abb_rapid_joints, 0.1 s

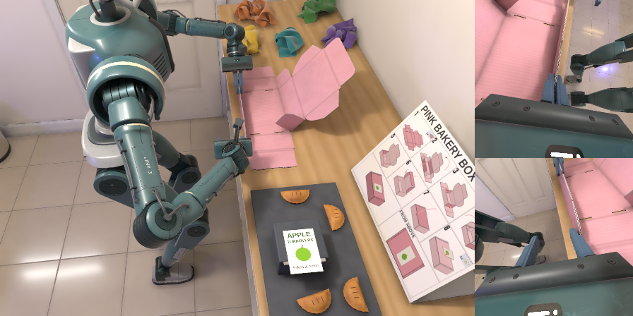R joints 11 69 -43 125 108 -39 113, 306 -126 56, 7 85 -52, 100 -9 0, 60. L joints 28 49 -39 112 90 -73 124, 379 120 55, -6 -69 -72, -100 9 0, 3. Torso joints 376. Base. Camera 194 -968 917, 10 66 -74, 98 -18 -3
T_ROB_R: MoveAbsJ [11.2,69.0,-43.5,125.3,108.3,-38.7,113.0], vmax, fine, tool0;
T_ROB_R: g_MoveTo 60.1;
T_ROB_L: MoveAbsJ [27.5,48.8,-39.4,112.0,90.3,-72.5,124.5], vmax, fine, tool0;
T_ROB_L: g_MoveTo 2.6;
Set_torso [376.3];
Set_base [0.0,0.0,0.0];

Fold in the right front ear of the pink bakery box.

T_ROB_R: MoveAbsJ [14.4,62.5,-43.9,119.3,108.5,-42.1,112.0], vmax, fine, tool0;
T_ROB_L: MoveAbsJ [27.4,48.4,-39.9,111.4,89.3,-72.3,124.3], vmax, fine, tool0;
T_ROB_L: g_MoveTo 0.0;
